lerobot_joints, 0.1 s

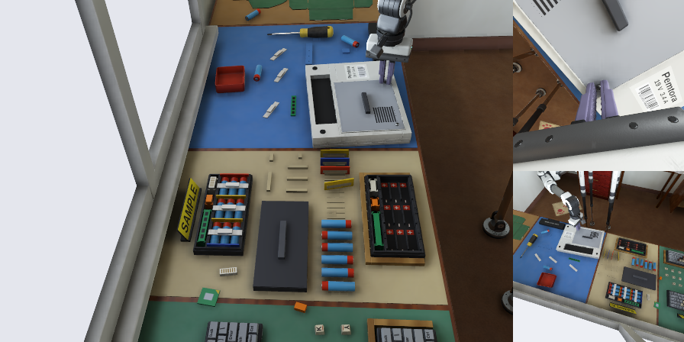R joints 69 75 -97 126 -107 94 165, 618 -24 813, 0 0 -100, 96 -29 0, 8. Torso joints 642. Base. Camera 813 1228 1679, 11 -71 -69, -99 -7 -8
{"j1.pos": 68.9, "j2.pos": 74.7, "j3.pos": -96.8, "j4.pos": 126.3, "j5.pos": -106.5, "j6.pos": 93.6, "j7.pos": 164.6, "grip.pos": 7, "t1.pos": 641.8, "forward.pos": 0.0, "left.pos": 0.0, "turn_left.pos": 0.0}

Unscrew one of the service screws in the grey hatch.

{"j1.pos": 68.9, "j2.pos": 74.8, "j3.pos": -96.9, "j4.pos": 126.4, "j5.pos": -106.5, "j6.pos": 93.4, "j7.pos": 163.7, "grip.pos": 0, "t1.pos": 641.8, "forward.pos": 0.0, "left.pos": 0.0, "turn_left.pos": 0.0}
